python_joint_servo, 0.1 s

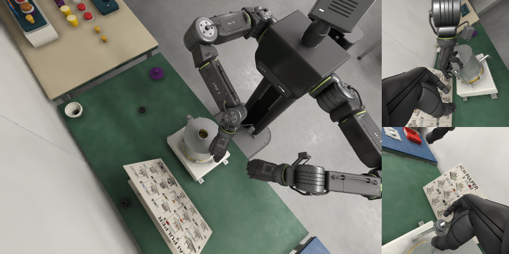R joints 107 8 -109 99 67 -55 74, 496 111 1010, 0 0 -100, 86 50 0, 30, tips 12 10 105, 13 68 106, 5 36 62, -8 34 55, -18 33 49. L joints 112 73 -100 114 113 -63 -21, 459 238 1103, 0 0 -100, -50 87 0, 12, tips 13 -22 105, 13 -57 105, 5 -37 62, -9 -34 55, -18 -32 50. Torso joints 734. Base. Camera 759 178 1844, -27 -25 -93, -80 59 7
right.servo_j([1.860, 0.141, -1.905, 1.731, 1.163, -0.957, 1.284])
right.gripper.move(0.030)
right.move_thumb(0.012, 0.010, 0.105)
right.move_index(0.013, 0.068, 0.106)
right.move_middle(0.005, 0.036, 0.062)
right.move_ring(-0.008, 0.034, 0.055)
right.move_little(-0.018, 0.033, 0.049)
left.servo_j([1.958, 1.268, -1.738, 1.982, 1.977, -1.098, -0.368])
left.gripper.move(0.012)
left.move_thumb(0.013, -0.022, 0.105)
left.move_index(0.013, -0.057, 0.105)
left.move_middle(0.005, -0.037, 0.062)
left.move_ring(-0.009, -0.034, 0.055)
left.move_little(-0.018, -0.032, 0.050)
torso.move(0.734)
base.move(0.000, 0.000, 0.000)

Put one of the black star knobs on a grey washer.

right.servo_j([1.881, 0.148, -1.891, 1.733, 1.194, -0.966, 1.265])
right.move_thumb(0.013, 0.009, 0.105)
right.move_middle(0.005, 0.037, 0.061)
right.move_little(-0.017, 0.033, 0.050)
left.gripper.move(0.011)
left.move_index(0.013, -0.056, 0.105)
left.move_middle(0.005, -0.036, 0.062)
left.move_little(-0.018, -0.032, 0.049)
